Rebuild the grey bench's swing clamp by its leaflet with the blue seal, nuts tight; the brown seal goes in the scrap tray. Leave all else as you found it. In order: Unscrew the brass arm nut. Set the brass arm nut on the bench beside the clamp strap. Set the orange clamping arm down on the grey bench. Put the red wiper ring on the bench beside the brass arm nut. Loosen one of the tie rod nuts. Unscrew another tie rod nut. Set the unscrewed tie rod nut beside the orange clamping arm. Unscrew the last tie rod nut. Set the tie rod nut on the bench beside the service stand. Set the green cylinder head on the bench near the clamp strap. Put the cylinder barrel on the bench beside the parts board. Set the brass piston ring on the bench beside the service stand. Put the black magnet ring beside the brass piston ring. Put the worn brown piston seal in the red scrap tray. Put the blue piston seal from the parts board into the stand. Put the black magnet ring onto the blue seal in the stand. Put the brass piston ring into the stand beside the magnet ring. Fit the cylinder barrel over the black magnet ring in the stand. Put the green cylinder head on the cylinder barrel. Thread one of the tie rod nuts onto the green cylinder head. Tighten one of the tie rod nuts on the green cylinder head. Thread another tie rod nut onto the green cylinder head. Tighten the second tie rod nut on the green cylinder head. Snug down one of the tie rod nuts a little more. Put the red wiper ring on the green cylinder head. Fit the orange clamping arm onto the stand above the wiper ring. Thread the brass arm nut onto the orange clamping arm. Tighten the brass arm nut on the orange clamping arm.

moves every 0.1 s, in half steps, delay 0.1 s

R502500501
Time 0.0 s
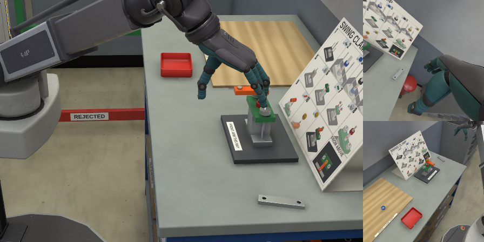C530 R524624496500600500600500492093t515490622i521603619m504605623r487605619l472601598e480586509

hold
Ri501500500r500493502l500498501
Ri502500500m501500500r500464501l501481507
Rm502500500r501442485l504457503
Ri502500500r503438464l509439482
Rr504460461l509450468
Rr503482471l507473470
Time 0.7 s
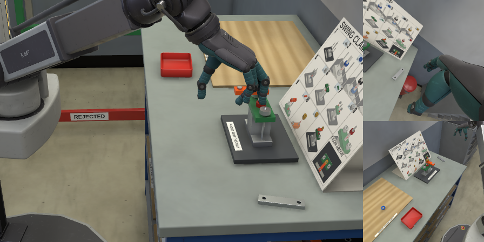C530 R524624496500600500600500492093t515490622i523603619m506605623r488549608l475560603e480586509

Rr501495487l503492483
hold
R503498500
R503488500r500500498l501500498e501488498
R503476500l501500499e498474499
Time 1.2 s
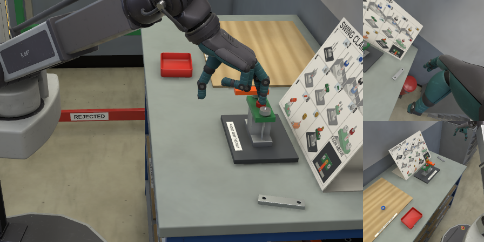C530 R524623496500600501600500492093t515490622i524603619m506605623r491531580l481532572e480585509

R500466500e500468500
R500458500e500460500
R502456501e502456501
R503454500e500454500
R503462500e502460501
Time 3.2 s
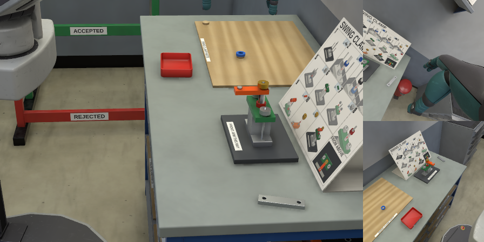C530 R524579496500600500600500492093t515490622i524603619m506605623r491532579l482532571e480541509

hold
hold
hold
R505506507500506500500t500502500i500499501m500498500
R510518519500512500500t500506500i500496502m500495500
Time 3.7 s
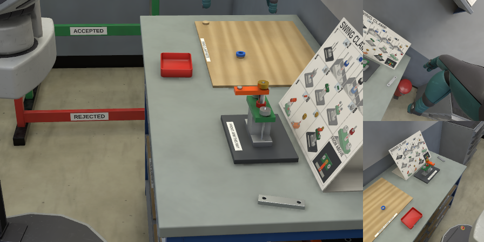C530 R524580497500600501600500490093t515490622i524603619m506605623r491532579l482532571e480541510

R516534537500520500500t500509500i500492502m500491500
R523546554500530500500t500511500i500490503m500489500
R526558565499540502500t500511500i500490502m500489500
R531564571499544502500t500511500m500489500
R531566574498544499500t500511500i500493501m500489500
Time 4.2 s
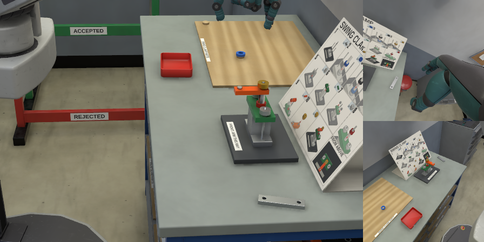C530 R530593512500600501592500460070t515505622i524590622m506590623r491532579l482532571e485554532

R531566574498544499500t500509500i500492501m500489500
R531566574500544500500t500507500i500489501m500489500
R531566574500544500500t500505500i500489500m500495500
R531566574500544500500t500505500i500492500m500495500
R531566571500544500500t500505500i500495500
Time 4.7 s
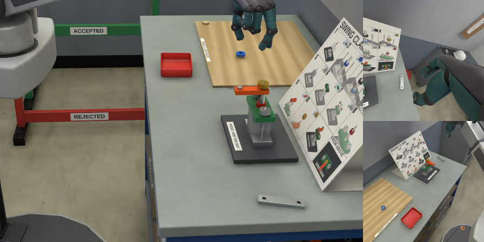C530 R537610530501600500569500428047t515516622i524578623m506577623r491532579l482532571e492568554

R531568571500544500500t500499499i499495499m500496499l501500500
R530566573500544500500t501517496i499487498m500487497r500499496l501499497
R531566574502546501500t500498500i500500499m501499500r500500499l501500500
R531566574502544501500t500499501
R531566571500544500500t500500501i500504501m500504501
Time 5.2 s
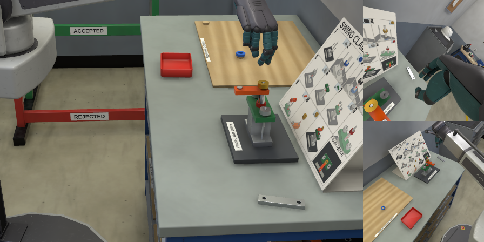C530 R545631553500600500529500404035t515521622i524571622m506571622r491531577l482532570e510586582

R531566571500544500500t500500501i500503501m500503501
R529560564502540501500
R524552555502534501500t499498500
R517538538502524501500m500501500
R509522523502514501500
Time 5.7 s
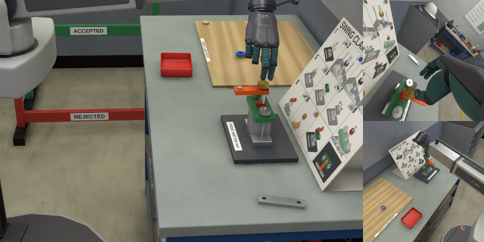C530 R551645569500600499496499400038t515521622i524574623m506574623r491532578l482532570e523598597

R505510510503506500500
hold
R501498498500500500500
hold
hold
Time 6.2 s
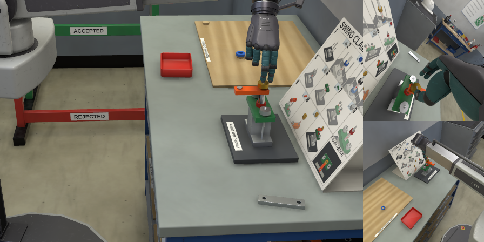C530 R552647571500600500491500400038t515521622i524574623m506574623r491532578l482532570e526600599

hold
hold
hold
R501500496
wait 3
R499508502
R496518505
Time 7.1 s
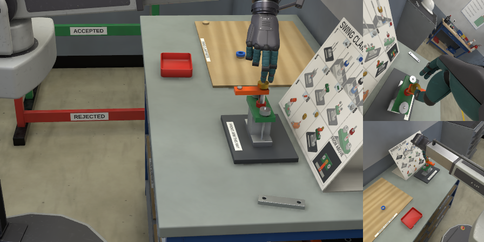C530 R552648571500600500491500400038t515521622i524574623m506574623r491532578l482532570e526601599

R495526503
R496530502
R499526502
R501518498
R501510498
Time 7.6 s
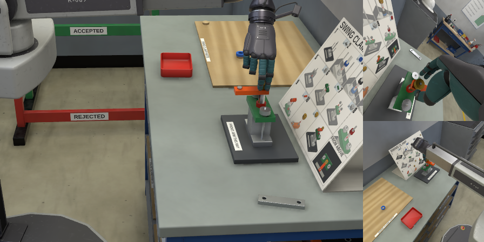C530 R551654572500600500491500400038t515521622i524574623m506574623r491532578l482532570e525606600

hold
hold
hold
Rt500504500i500494500m500496500
Rt500507500i500493500m500492500
Rt500510500i500492500m500489500
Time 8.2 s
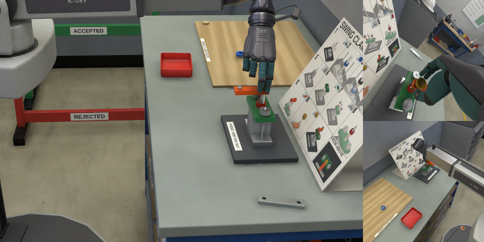C530 R551655572500600500491500400035t515523622i524572623m506573623r491532578l482532570e525607600

Rt500504500i500492500m500494500
Rt500499500m500495500
Rt501510497i499494499m500496498r500499499l500500499
Rt503524491i498489497m499489495r500499496l501499497
Rt505536483i497483495m499484492l502499496
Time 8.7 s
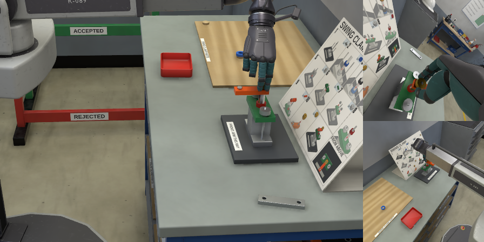C530 R551655572500600500491500400021t515527622i523563623m506563623r491531577l482532569e525607600

Rt504535483i498483494m499484492r500499496
R500502497t504536483i497481494m499483492r500499496l502500496
R500502497502478501500t504535483r500499496l501499496
R501500496502440501500r500499496
R500502497501414498500m501485493r500499496l501499496
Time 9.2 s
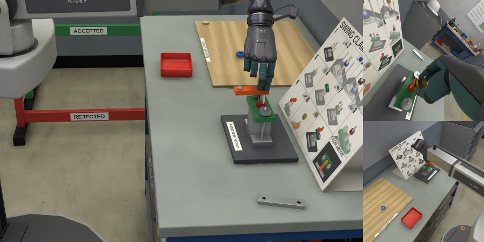C530 R551655572499600500504500400018t516529622i522563623m504562622r492530572l483530563e524607600

R500502497501404498500t503533485i499482495m501486494r500499496
R500502497500404500500t502530487i499483495m501487495r500499496l501500497
R501502498500404500500t501528488i498484495m501488495r500499496
R501502498501402498500t500523491i498489497m501491496r500500496l500501498
R500502497501404498500t500517494i498492498m501494497r500500496
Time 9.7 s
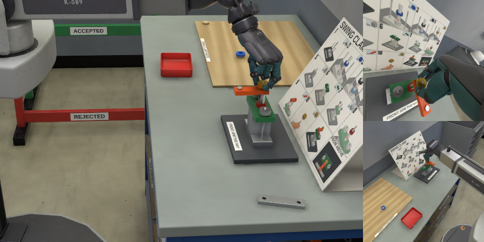C530 R551655572498600500581501442018t515529622i524562623m506562622r492528567l483530559e504607590

R500502497501404498500t500513496i499494499m500495498l500501499
R500502497501404498500r500500497
R501502498501428498500t501519494i498489498m500491497r500501498
R501502498501464498500t502527489i497485496m499487495
R500502497t503531486i497483495m499485494
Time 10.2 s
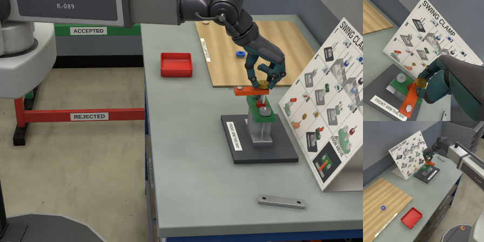C530 R551655573500600499599500517019t514529622i524562623m506563622r492529564l483531557e501607571

hold
Rt503530487i497484495m500486494
Rt501515495i498492498m500493497
Rt500499500i499500500m500500499r500499500
Rm500501500r500499500
Rt500499500i499500500r500500499
R503496497t500499500i499500500m500501500r500501500
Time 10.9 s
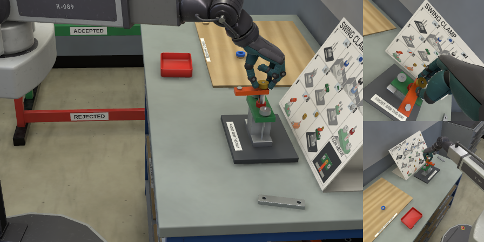C530 R551655573500600500599500517022t514528622i525564623m505565622r492528565l483531557e501607570

R501484498i500501500
R501468498500502500500t500495500i500504500m500505500l500500501
R501456498500506500500t500492500i500511499m500508500r499501504l500500502
R500460500500518500500m501509500r499501506l500500508
R497472503500538500500t501497500i500507499l500500506
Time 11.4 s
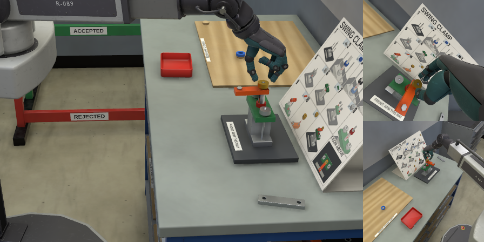C530 R551648572500600500599500513035t514522622i524571623m505571623r492530567l483531558e500600572

R495490506500556500500i500502500l500501509
R496502507500566500500r500501503
R496506507500570500500r500501503l500501506
R495508506500570500500r500501503
R496508505498562499500r500500502
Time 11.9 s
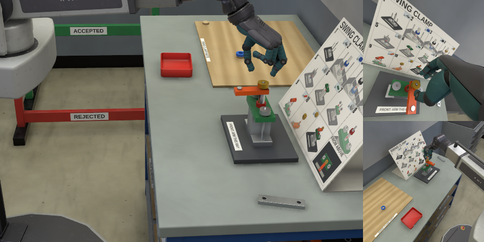C530 R550646574500600501590501457040t515520622i524576623m506575623r492531575l482531568e499599587

R499506504497546500500r500500502l500501502
R500504503499526502500l500501502
R500502500
R500502500500502500500
hold
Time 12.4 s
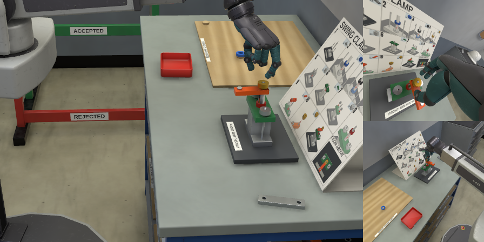C530 R549647575500600500574500433040t515520622i524576623m506575623r492532578l482532570e501600592

R501500498
Rt500499500i500501500
Rt500493501i498508500m499491497
Rt499482502i495518499m498479488
Rt500475501i495524497m499466473
Rt500477499i494520495m501473472
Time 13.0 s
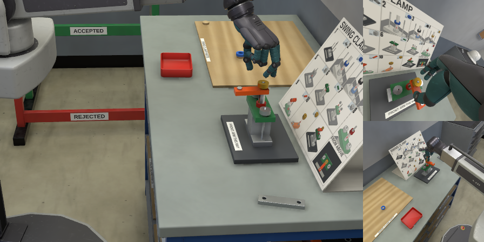C530 R549647575500600500574500433050t515509623i521588623m505561616r492532578l482532570e501600592

Rm501484480
Ri497505498m501494491
Rm500496493
Rt500499500
R501504498t500503500i499497501
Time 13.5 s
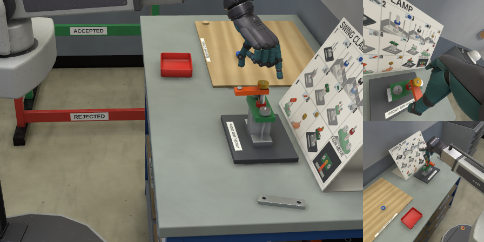C530 R549647575500600500574500433065t515491622i516603619m506538591r492532578l482532570e501600592

R501510498t500507500i499494502
R501514496t500510500i499491503
R501514496t500511500i500490503
R501512498t500511500i500489502
R501510498t501513500i501488502m501500499r500499499l501500499
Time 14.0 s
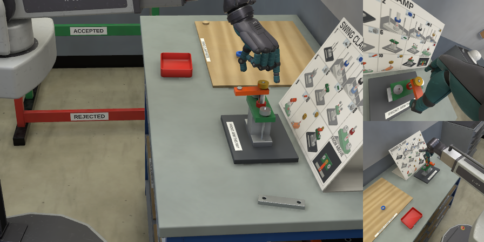C530 R549650574500600500574500433050t515500622i515595621m506536587r492532578l482532570e501602592

R501512498t500499500i501500500m501500500r499500500l501500500
R501514498t500499500i500501500
R501514498t500501500i500495501
R501516498t499502499i499498500
R501512498t500502500
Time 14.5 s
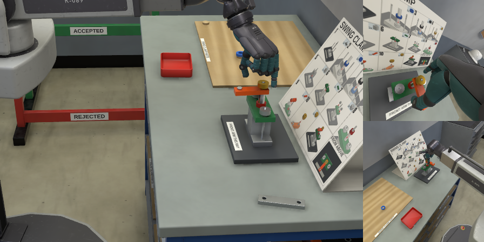C530 R549653574500600500574500433040t515506622i516588622m507536587r491532578l482532570e501605592

hold
R500502500
hold
R501500498
R496500505
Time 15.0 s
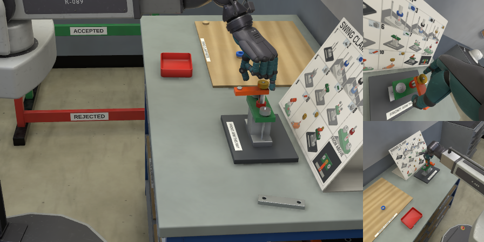C530 R549655574500600500574500433038t515508622i515587623m507536587r491532578l482532570e501607592

R485500514
R486500520
R497500519
R504500520
R502500523i501492502
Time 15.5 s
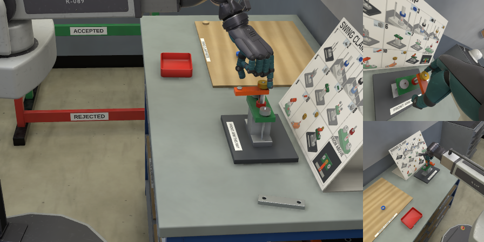C530 R547655578500600500574500432041t515508622i514593621m507536587r491532578l482532570e499607595

R495500522i501491502
R486500517i501489502
R478500507i500489502
R476500498
R478502489i497493501
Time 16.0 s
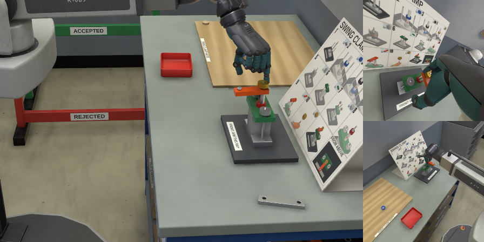C530 R545655583501600500574500433038t515508622i519588623m507536587r491532578l482532570e497607599

R479504482500502503500i496496500
R484502476i497501500
R492500472i498505500
R499500470i499508499
R508500472i499509499
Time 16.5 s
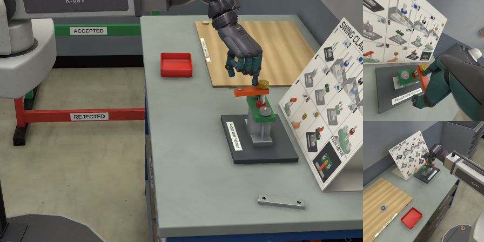C530 R540655578500600500574500433034t515509622i515579623m507536587r491532578l482532570e493607595

R518500479i500509499
R525500490
R524502502i501501500
R521502515
R516500521i501498501
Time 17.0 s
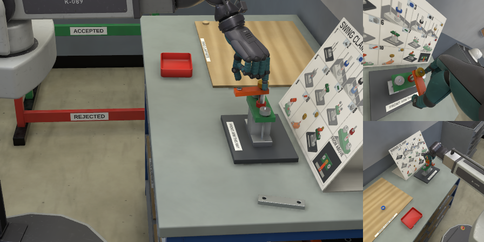C530 R544655575500600500574500433039t515508622i515589622m507536587r491532578l482532570e497607592

R515500523i501496501
R509500523i502493502
R500500524i501492502
R493500520i501491502
R485500514i500490502
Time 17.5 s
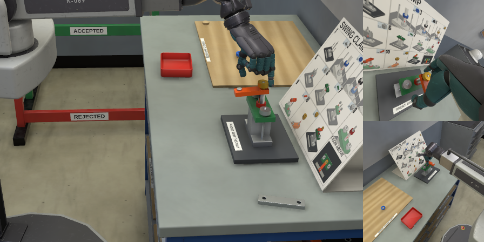C530 R547655581500600500574500433040t515508622i516591622m507536587r491532578l482532570e499606598

R478500507i499491501
R474500499i498492501
R475502489i498494501
R477502480i497497500
R484502476i497502500
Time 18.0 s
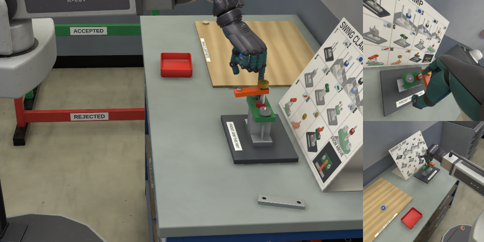C530 R542655582500600500574500433034t515509622i517580623m507536587r491532578l482532570e494607598

R491500474i497503499
R499500470i497506499
R508500472i498508499
R515502479i499508499
R525502490i501504500
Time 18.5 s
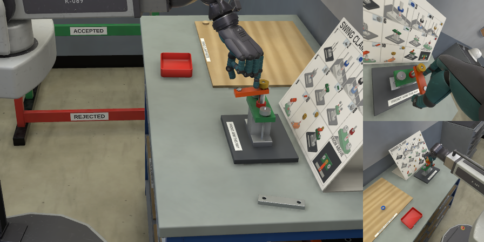C530 R541655575500600500574500433036t515509622i514583623m507536587r491532578l482532570e493606593

R526500504m499500500
R520500514
R516500521
R515500523i503497501
R509500523i503494502
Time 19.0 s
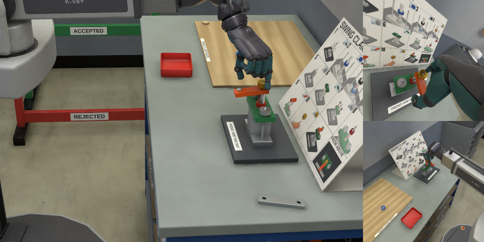C530 R546655576500600500574500432041t515508622i513592621m506536587r491532578l482532570e499606594

R500502524i503492502
R492502522i501491502
R484500515i500491501
R481500507i499491501
R477500499
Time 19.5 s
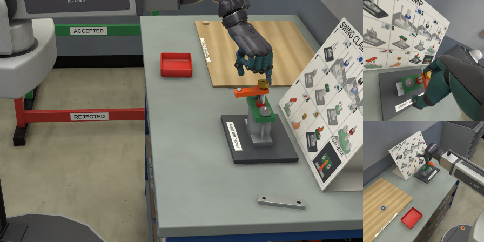C530 R546655582500600500574500433039t515508622i518589623m506536587r491532578l482532570e498607599

R474500491i497493501
R476502482i495495500
R482502474
R489500472i497504500
R499500470i498507499
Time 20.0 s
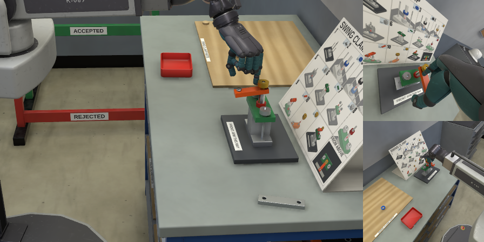C530 R541655580500600500574500433034t515509622i516578623m506536587r491532578l482532570e493607597

R508502472i500507499
R517502480i500507499
R525500490i501503500
R526500504i501502500
R521500515
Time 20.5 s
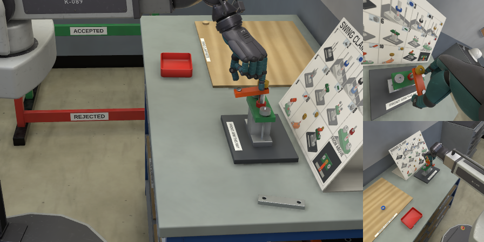C530 R544655574500600500574500433038t515509622i514587622m506536587r491532578l482532570e497606592

R521500513
R522502495
R518502489i501496501
R509500492
Ri500499500
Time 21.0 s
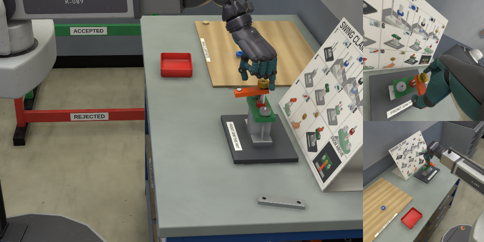C530 R549655575500600500574500433038t515508622i516587623m506536587r491532578l482532570e501606592

hold
hold
R491500508
R483498517
R492498519
R504500520
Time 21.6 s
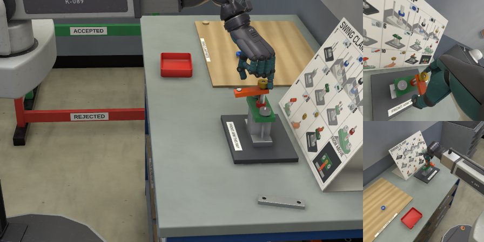C530 R547655576500600500574500433040t515509622i516590622m506536587r491532578l482532570e499606594

R503500524i500493501
R496500523i500492501
R488500516i499491501
R484500510i499490502
R479502503i498489501
